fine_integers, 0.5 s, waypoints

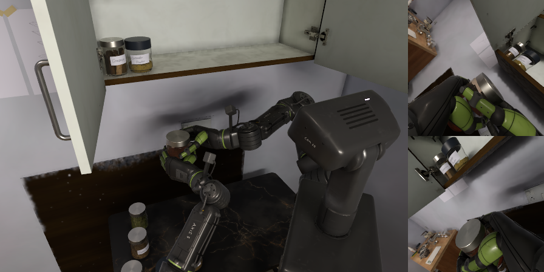R 469 -158 539, 66 69 -30, 72 -69 -1, 94, tips 15 -7 124, 21 101 126, 4 102 126, -12 102 122, -28 99 105. L 476 -181 512, 43 -90 0, -90 -43 -4, 50, tips 17 -12 123, 20 -79 124, 3 -76 125, -12 -79 122, -28 -96 106. Camera 102 461 1000, 35 -78 -51, -91 -41 0
46940,-15772,53866,-20400,-8544,-14862,9364,1512,-725,12392,2130,10083,12560,423,10196,12562,-1217,10240,12179,-2766,9918,10506,47581,-18127,51235,15169,-10058,15575,5038,1679,-1248,12280,1995,-7942,12402,317,-7631,12547,-1223,-7908,12163,-2842,-9643,10647

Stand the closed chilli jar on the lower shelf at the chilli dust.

46472,-15841,54034,-20402,-8552,-14860,5373,1522,1347,12466,2133,8864,12552,428,9111,12463,-1217,9080,12171,-2753,8953,10907,47582,-18116,51286,15184,-10066,15563,3529,1784,-5666,10999,2020,-5644,12023,427,-6102,12130,-1152,-7303,12065,-2748,-9433,10758
